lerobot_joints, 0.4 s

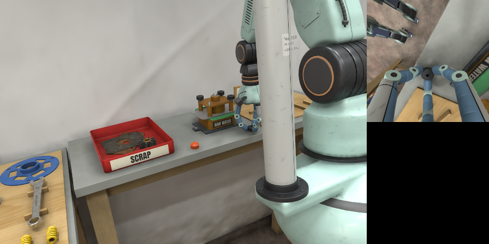R joints 4 17 138 2 18 -5, 300 -24 15, -1 0 -100, 100 -2 -1, 22, tips 0 -20 147, 16 9 147, -17 10 147. Torso joints 280. Base. Camera -411 515 408, 86 -35 -38, -41 -91 -9
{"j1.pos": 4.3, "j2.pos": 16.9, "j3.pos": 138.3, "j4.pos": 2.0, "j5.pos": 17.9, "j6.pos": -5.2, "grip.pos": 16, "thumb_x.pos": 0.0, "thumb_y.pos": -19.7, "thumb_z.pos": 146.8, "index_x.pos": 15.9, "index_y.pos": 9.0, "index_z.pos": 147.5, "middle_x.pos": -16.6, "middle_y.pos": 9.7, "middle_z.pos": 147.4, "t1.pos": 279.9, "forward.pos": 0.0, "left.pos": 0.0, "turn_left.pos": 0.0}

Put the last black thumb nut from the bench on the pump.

{"j1.pos": 4.4, "j2.pos": 15.8, "j3.pos": 138.3, "j4.pos": 1.9, "j5.pos": 18.9, "j6.pos": -5.1, "grip.pos": 3, "thumb_x.pos": 0.0, "thumb_y.pos": -0.5, "thumb_z.pos": 137.2, "index_x.pos": -7.7, "index_y.pos": -4.4, "index_z.pos": 131.5, "middle_x.pos": 6.9, "middle_y.pos": -4.0, "middle_z.pos": 131.6, "t1.pos": 279.9, "forward.pos": 0.0, "left.pos": -0.1, "turn_left.pos": 0.0}
